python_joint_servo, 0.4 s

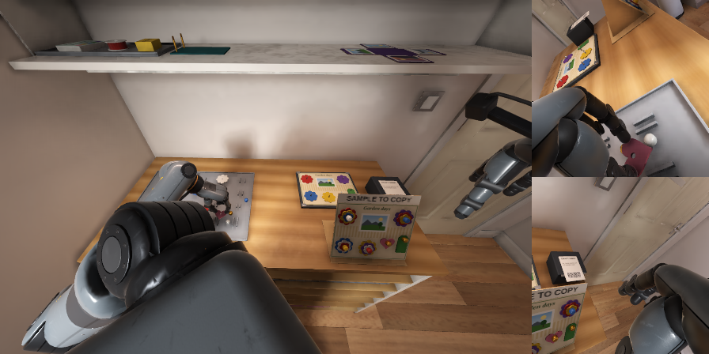R joints 95 50 -57 102 -108 96 -111, 505 13 390, 0 0 -100, 100 0 0, 96, tips 17 -13 122, 29 106 123, 6 107 125, -18 107 121. L joints -48 18 48 131 80 -83 -57, 192 489 57, 1 0 -100, -89 46 -1, 13, tips 15 -26 123, 25 -67 125, 6 -44 66, -13 -41 58. Torso joints 685. Base. Head 54 44. Camera 97 66 623, 42 58 -70, 81 -59 0
right.servo_j([1.665, 0.869, -0.993, 1.774, -1.880, 1.676, -1.936])
right.gripper.move(0.096)
right.move_thumb(0.017, -0.013, 0.122)
right.move_index(0.029, 0.106, 0.123)
right.move_middle(0.006, 0.107, 0.125)
right.move_ring(-0.018, 0.107, 0.121)
left.servo_j([-0.837, 0.315, 0.841, 2.279, 1.400, -1.445, -1.002])
left.gripper.move(0.013)
left.move_thumb(0.015, -0.026, 0.123)
left.move_index(0.025, -0.067, 0.125)
left.move_middle(0.006, -0.044, 0.066)
left.move_ring(-0.013, -0.041, 0.058)
torso.move(0.685)
base.move(0.000, 0.000, 0.000)
head.move(0.940, 0.775)

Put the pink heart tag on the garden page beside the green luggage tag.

right.servo_j([1.665, 0.870, -0.992, 1.776, -1.879, 1.676, -1.935])
left.servo_j([-0.679, 0.421, 0.654, 2.318, 1.223, -1.395, -0.752])
left.gripper.move(0.000)
left.move_thumb(0.017, -0.036, 0.121)
left.move_index(0.024, -0.056, 0.122)
left.move_middle(0.006, -0.045, 0.063)
left.move_ring(-0.013, -0.043, 0.056)
base.move(0.000, 0.000, -0.001)
